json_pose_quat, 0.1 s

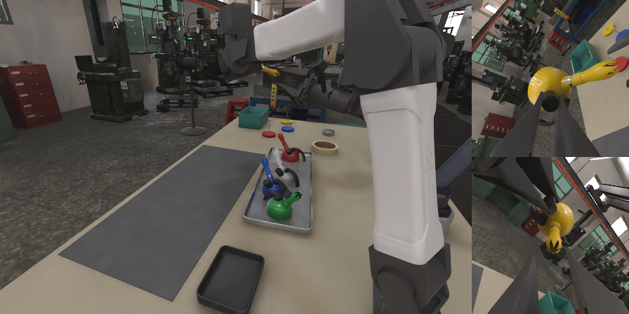R 392 -119 276, 98 -12 18, -21 -52 83, 36. L 461 -91 320, 38 -90 -19, -38 4 -93, 18. Camera 178 583 363, 41 -81 -43, -89 -46 1
{"right": {"position": [0.392, -0.119, 0.276], "rotation": [0.408, 0.579, 0.274, 0.650], "gripper": 0.036}, "left": {"position": [0.461, -0.091, 0.320], "rotation": [0.020, -0.279, 0.721, -0.635], "gripper": 0.018}}

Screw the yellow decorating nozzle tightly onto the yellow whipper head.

{"right": {"position": [0.385, -0.129, 0.272], "rotation": [0.447, 0.569, 0.317, 0.613]}, "left": {"rotation": [0.019, -0.278, 0.721, -0.635], "gripper": 0.008}}
